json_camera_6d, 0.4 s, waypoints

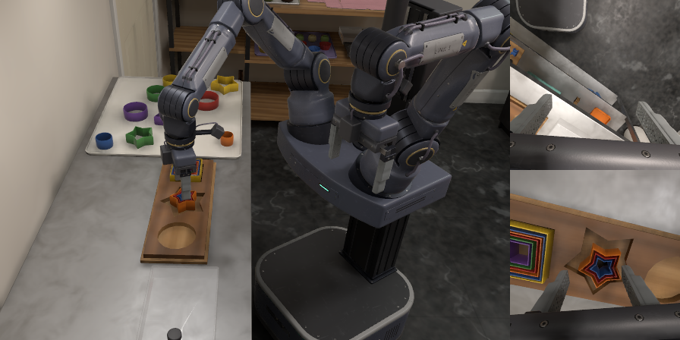R -175 36 1222, -5 80 60, 32 58 -75, 68. L 185 -3 927, -4 80 60, 54 52 -66, 110. Base. Camera 833, 4 -80 -60
{"right": {"position": [-0.175, 0.036, 1.222], "rotation": [0.945, -0.158, 0.286, 0.324, 0.576, -0.750], "gripper": 0.068}, "left": {"position": [0.185, -0.003, 0.927], "rotation": [0.838, -0.297, 0.457, 0.543, 0.520, -0.659], "gripper": 0.110}, "base": [0.000, 0.000, 0.000]}

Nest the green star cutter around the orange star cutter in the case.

{"right": {"position": [-0.213, -0.036, 1.258], "rotation": [0.928, -0.186, 0.323, 0.370, 0.568, -0.735], "gripper": 0.086}, "left": {"position": [0.184, -0.004, 0.928], "rotation": [0.838, -0.296, 0.458, 0.543, 0.519, -0.660], "gripper": 0.110}, "base": [0.000, 0.000, 0.001]}
